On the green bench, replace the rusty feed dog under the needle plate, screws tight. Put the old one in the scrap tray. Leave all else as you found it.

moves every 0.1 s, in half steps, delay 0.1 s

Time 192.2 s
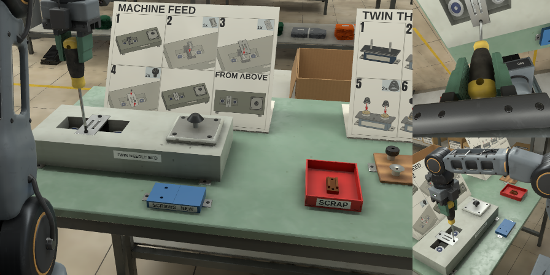C528 R435572468498600495595501467031e436520386

R502508499500532500500
R500508500497530500500
R500506500497528500500
R502506499498528501500
R502508499500530500500
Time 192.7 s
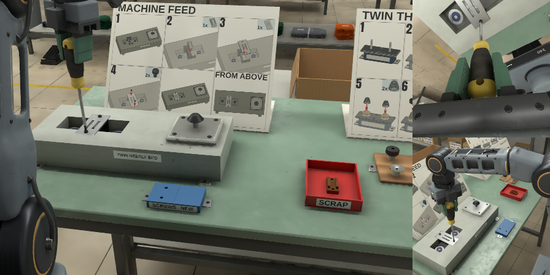C528 R435572467497600495582500443031e437519385

R502508499500530500500
R500506500497530500500
R501508502497530500500
R502508499498530501500
R502508499500530500500
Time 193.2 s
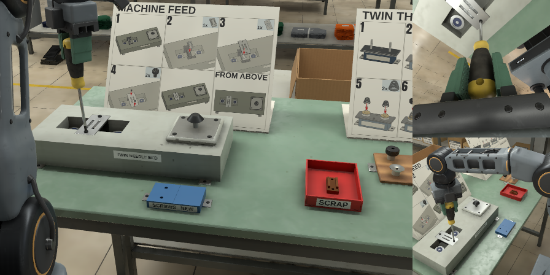C528 R435572467495600496568500426031e437519385

R502508499500530500500
R500508500499530498500
R500508500497530500500
R502508499497530500500
R502508499500530500500
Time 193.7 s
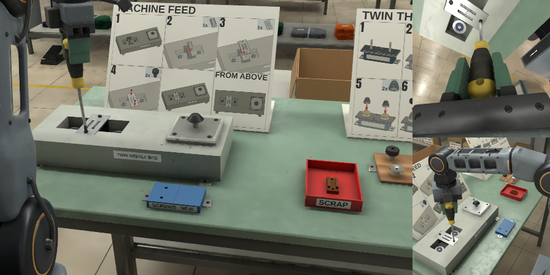C528 R435572467495600498551501414031e437519384

R502508499500532500500
R503508500497532500500
R501508502497532500500
R500500500500498500500
hold
